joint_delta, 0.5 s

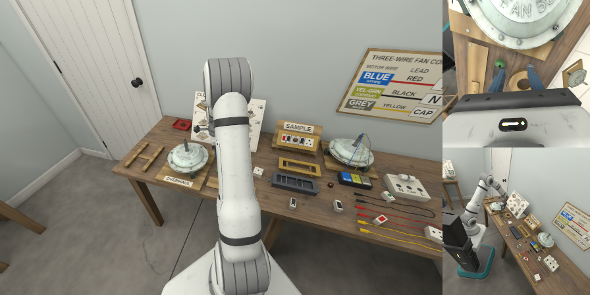R joints 27 32 105 0 42 -89, 531 -241 89, 1 0 -100, 88 -48 1, 47. Torso joints 466. Base. Head -35 43. Camera -8 102 706, 60 -42 -68, -57 -82 0

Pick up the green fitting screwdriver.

R537449629493424700503 B500500500
